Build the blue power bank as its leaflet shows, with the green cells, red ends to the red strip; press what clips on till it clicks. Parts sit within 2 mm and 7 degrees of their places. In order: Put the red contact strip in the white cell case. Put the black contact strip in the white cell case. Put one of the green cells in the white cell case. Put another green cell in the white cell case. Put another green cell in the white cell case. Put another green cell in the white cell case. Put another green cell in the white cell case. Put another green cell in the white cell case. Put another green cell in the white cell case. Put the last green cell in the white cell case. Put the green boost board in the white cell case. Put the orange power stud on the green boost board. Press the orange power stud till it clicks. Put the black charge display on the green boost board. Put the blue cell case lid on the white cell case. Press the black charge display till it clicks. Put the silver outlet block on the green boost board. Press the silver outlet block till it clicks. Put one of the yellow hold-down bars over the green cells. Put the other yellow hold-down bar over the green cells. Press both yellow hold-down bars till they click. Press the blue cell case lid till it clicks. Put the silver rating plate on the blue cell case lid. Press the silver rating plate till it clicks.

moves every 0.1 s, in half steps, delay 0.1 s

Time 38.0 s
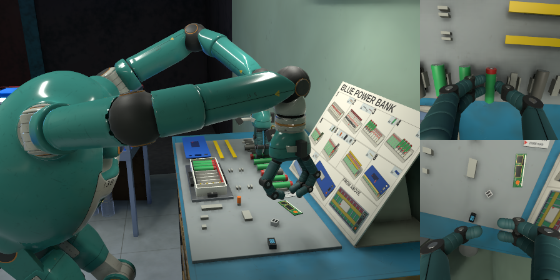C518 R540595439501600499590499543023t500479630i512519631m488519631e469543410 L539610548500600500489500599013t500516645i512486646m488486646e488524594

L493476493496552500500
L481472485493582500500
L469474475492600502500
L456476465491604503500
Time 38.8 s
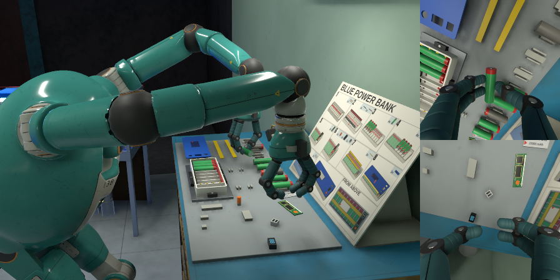C518 R540595439501600499590499543023t500479630i512519631m488519631e469542410 L522601534489599496594512532013t500516645i512486646m488486646e488525596

L429492440499604509500
L431496441500604507500
L435500446502606508500e512506437
L441502451503606509500e509506434
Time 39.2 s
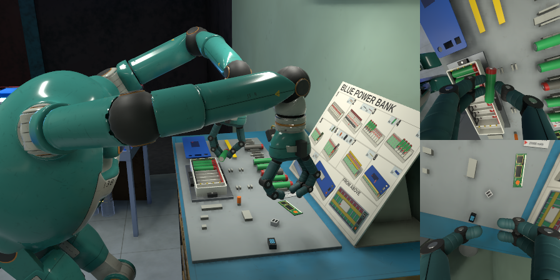C518 R540595439501600499590499543023t500479630i512519631m488519631e469542410 L507600522484598508588518456013t500516645i512486646m488486646e491527585

L449506458505604508500e507508433
L458512466506604506500e505510441
L470512476505594503500
L484512488506572502500
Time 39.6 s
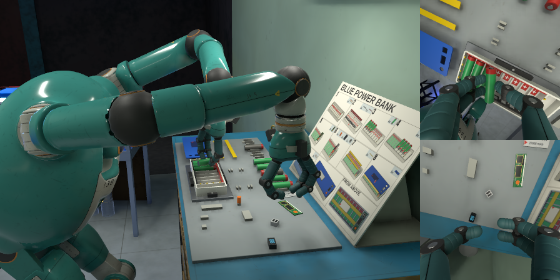C518 R540595439501600499590499543023t500479630i512519631m488519631e469543410 L498602514492597523532525409013t500516645i512486646m488486646e492529572

L494512494503544502500
L498516499502520501500
L500516500
L500514500
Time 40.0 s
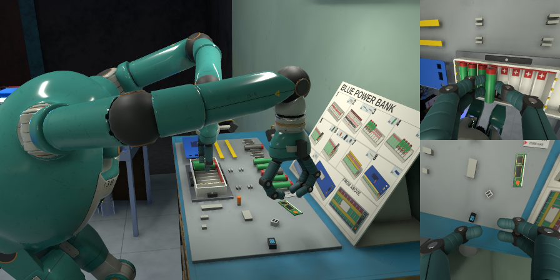C518 R540595439501600499590499543023t500479630i512519631m488519631e469543410 L497605514497596527512527405013t500516645i512486646m488486646e493531570

L500510500
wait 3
Lt500495498i500504499m500504499
L500498500t500501500i500501500m500501500
L500496500t500501500i500498500m500498500
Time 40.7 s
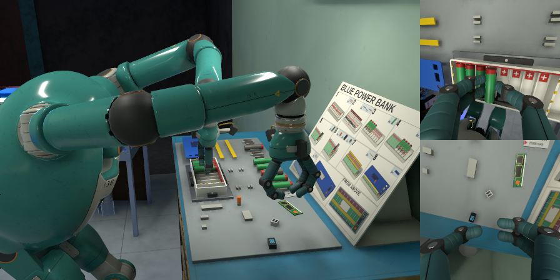C518 R540595439501600499590499543023t500479630i512519631m488519631e469543410 L497606514496596527513527405014t500516645i512486646m488485646e493531570

L502494501498500499500t500502500i500497500m500497500
L512482508494500498500t500502500i500497500m500497500
L527472517491498499500i500497500m500497500
L561476534487498499500
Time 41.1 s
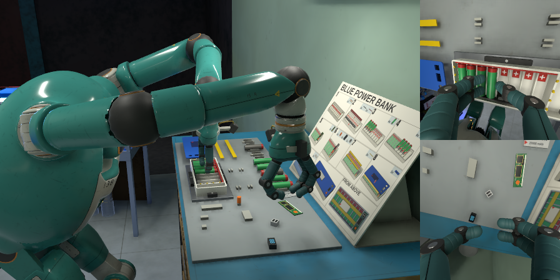C518 R540595439501600499590499543023t500479630i512519631m488519631e469543410 L499603515497597524513524404019t500519645i512483647m488483647e493530574

L594486551485498497500t500501500
L607496559485498497500i500499500m500499500e502514563
L609504560488498497500e500514552
L607510559488500497500
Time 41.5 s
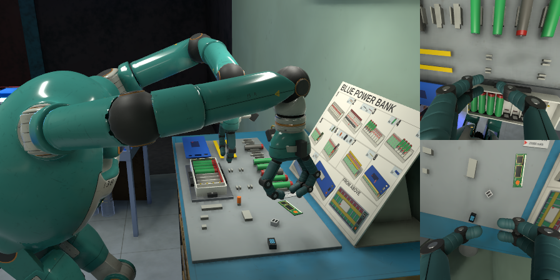C518 R540595439501600499590499543023t500479630i512519631m488519631e469543410 L518601525498599513515514402022t500520646i512481647m488481646e493533587

L603516559488500497500
L582520546486498496500
L556520531486498496500
L528512516
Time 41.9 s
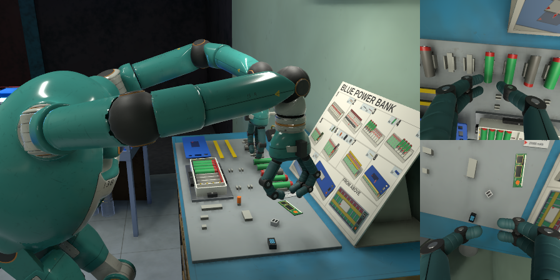C518 R540595439501600499590499543023t500479630i512519631m488519631e469543410 L539605537500600502516502401022t500520646i512481647m488481646e494539594

L508504505497500498500
hold
L498500499
hold
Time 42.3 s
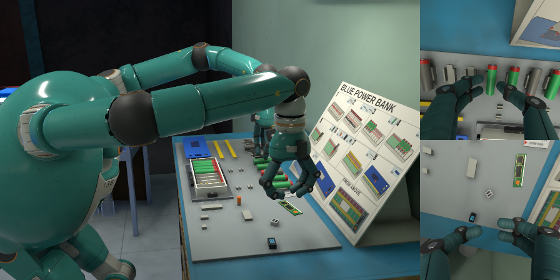C518 R540595439501600499590499543023t500479630i512519631m488519631e469543410 L540605538500600501516501401022t500520646i512481647m488481646e494540595

hold
L501512498500502500500t500502500i500498500m500498500
L500522496500506500500
L502524497
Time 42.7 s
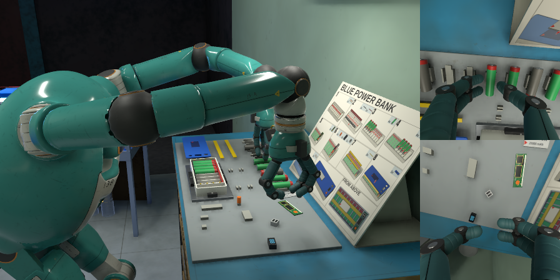C518 R540595439501600499590499543023t500479630i512519631m488519631e469543410 L540608537500600501514501401025t500521646i512480647m488480647e495541595

L501520498
hold
hold
L500500500
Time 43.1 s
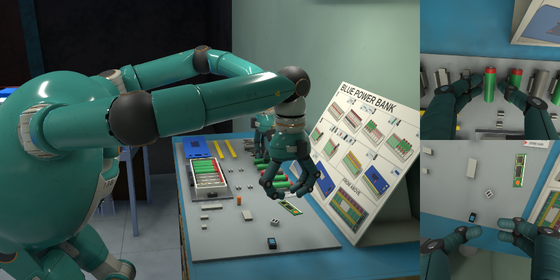C518 R540595439501600499590499543023t500479630i512519631m488519631e469543410 L541610537500600501513501401026t500522646i512479647m488479647e495542594

hold
Lt500496500i500504500m500504500
Lt500495500i500505500m500505500
Lt500495500i500505500m500505500
Lt500495500i500505500m500505500
Lt500495500i500502500m500505500
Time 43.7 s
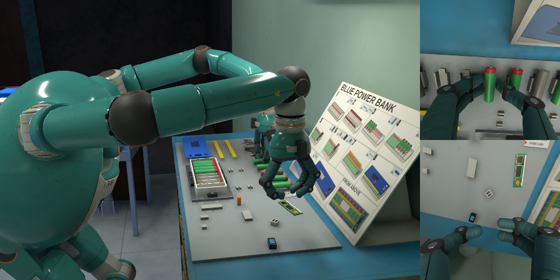C518 R540595439501600499590499543023t500479630i512519631m488519631e469543410 L541610537500600501513501401017t500517646i512483647m488483647e495542594

Lt500498499i500502499m500502499
Lt500495497i500505498m500504498
Lt500494497i500506498m500505498
L497496498t500492497i500507498m500507498
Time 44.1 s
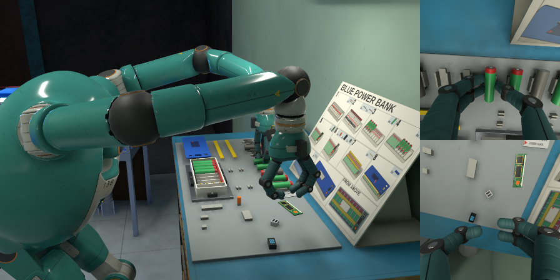C518 R540595439501600499590499543023t500479630i512519631m488519631e469543410 L541610537500600501513501401015t500516645i512484647m488484647e495542594

L487478491504500500500t500491497i500508498
L471458479511500502500m500508498
L438452456515500503500t500490496i500508497m500508497
L408458436516500501500t500489496
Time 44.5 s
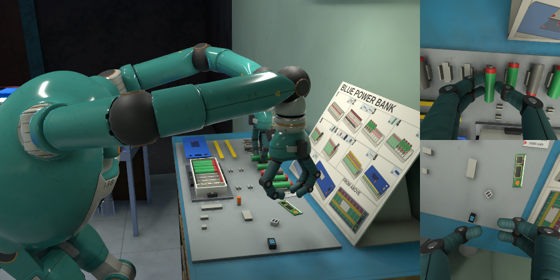C518 R540595439501600499590499543023t500479630i512519631m488519631e469543410 L536604534500600506514506401014t500516645i512485647m488485647e494537590

L393468429516500501500e491456447
L389478429515500503500e492462435
L390490427514500504500e493474426
L395504430514500504500e493484419
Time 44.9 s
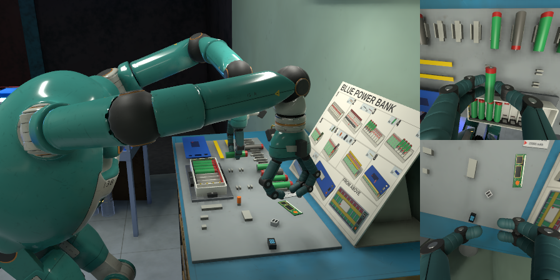C518 R540595439501600499590499543023t500479630i512519631m488519631e469543410 L513598518499598517513517402013t500515645i512485647m488485646e493530577

L419518445515500503500
L449530465515500503500
L478530483
L493522496
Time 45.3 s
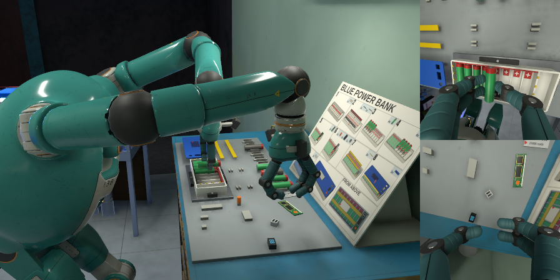C518 R540595439501600499590499543023t500479630i512519631m488519631e469542410 L497603508498596528513528405013t500515645i512485647m488485646e492530564

L499516502
L500512500
hold
L500502500
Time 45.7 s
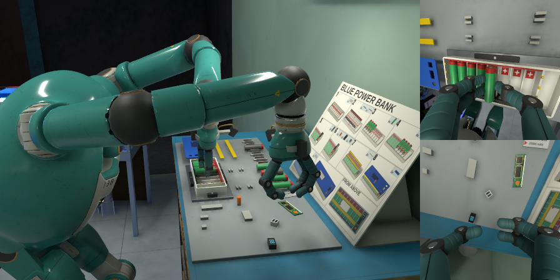C518 R540595439501600499590499543023t500479630i512519631m488519631e469542410 L497606508498596528513528405013t500515645i512485647m488485646e492532564

hold
L502500501
Lt500492497i500506498m500506498
Lt500497499i500502499m500502499
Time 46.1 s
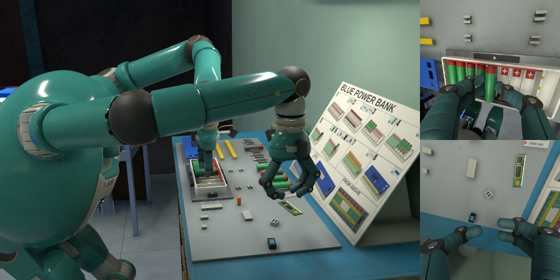C518 R540595439501600499590499543023t500479630i512519631m488519631e469542410 L497606508498596528513528405013t500515645i512485647m488485646e492532564

L500498500t500501500i500499500m500499500
L500496500t500502500i500498500m500498500
L502494501t500503500i500497500m500497500
L511484505496500500500i500497500
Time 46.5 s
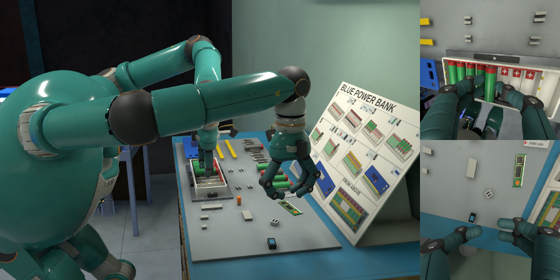C518 R540595439501600499590499543023t500479630i512519631m488519631e469542410 L497606508498596528513528405017t500517645i512484647m488484647e492531564

L528472511491500499500t500502500
L562474526487502499500
L594486539484502499500t500501500
L610496547484500499500
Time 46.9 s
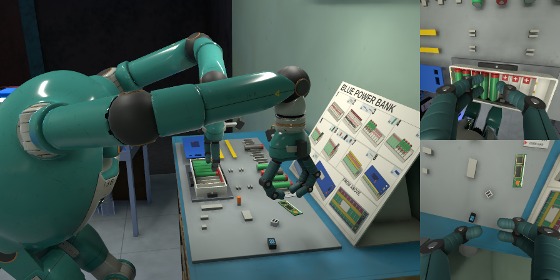C518 R540594439501600499590499543023t500479630i512519631m488519631e469542410 L507601512498598520512520403021t500519646i512481647m488481647e493532573

L613504546485500497500
L613510546486502496500
L607514545486502496500e507526526
L584520535485502497500e506524520
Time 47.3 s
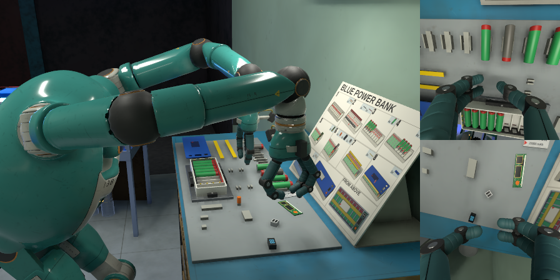C518 R540595439501600499590499543023t500479630i512519631m488519631e469542410 L531602522499600509512509401022t500520646i512481647m488481647e495538581

L558522525485502497500
L527512513
L507504504
hold
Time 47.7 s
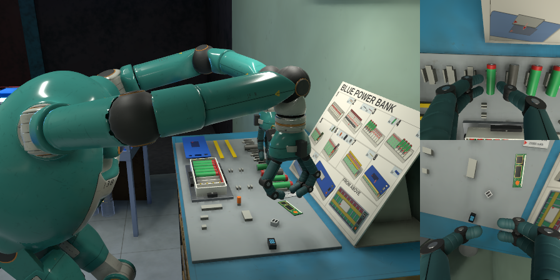C518 R540594439501600499590499543023t500479630i512519631m488519631e469542410 L542605526500600501511501401022t500520646i512481647m488481647e496541584

hold
L501512498500498500500t500502500i500498500m500498500
L502522497500496500500
L500524496500496500500m500498500
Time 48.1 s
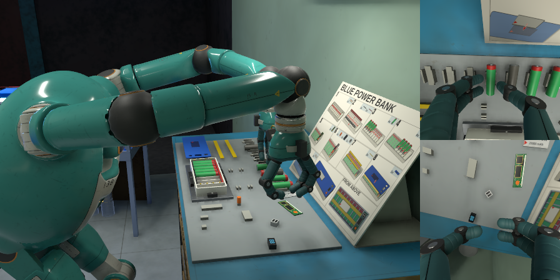C518 R540595439501600499590499543023t500479630i512519631m488519631e469543410 L542608526500600501512501401024t500521646i512480647m488480647e496542584

L499518497
L500512500
hold
hold
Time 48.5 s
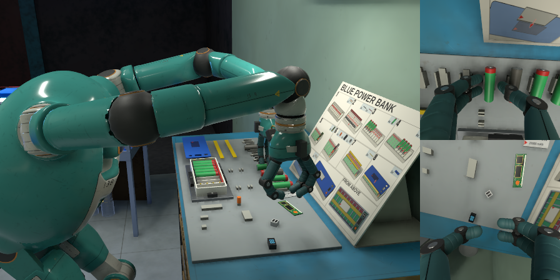C518 R540595439501600499590499543023t500479630i512519631m488519631e469543410 L542610526500600501513501401026t500522646i512479647m488479647e497544584

hold
Lt500495500i500505500m500505500
hold
Lt500495500i500505500m500505500
Lt500495500i500506500m500505500
